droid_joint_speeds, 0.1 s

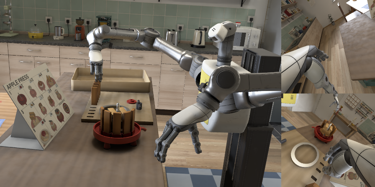R joints 95 69 -77 88 138 -76 -59, 636 -244 188, 0 1 -100, -10 99 1, 16, tips 16 34 134, 26 67 135, 7 67 135, -11 44 71. L joints 75 146 -74 138 94 -51 38, 343 575 212, 0 0 -100, -94 -34 0, 104, tips 9 10 133, 25 -112 135, 6 -113 135, -11 -113 131. Torso joints 575. Camera 507 1340 625, -6 -95 -31, -100 4 6

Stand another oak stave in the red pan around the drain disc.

[-0.04, 0.06, -0.14, -0.26, 0.00, 0.03, -0.09, 0.84, 0.000, 0.000, 0.000, 0.000, 0.000, 0.000, 0.000, 0.000, 0.000, 0.000, 0.000, 0.000, 0.00, 0.00, 0.01, -0.01, 0.01, -0.01, -0.01, 0.00, 0.000, 0.000, 0.000, 0.000, 0.000, 0.000, 0.000, 0.000, 0.000, 0.000, 0.000, 0.000, -0.003]
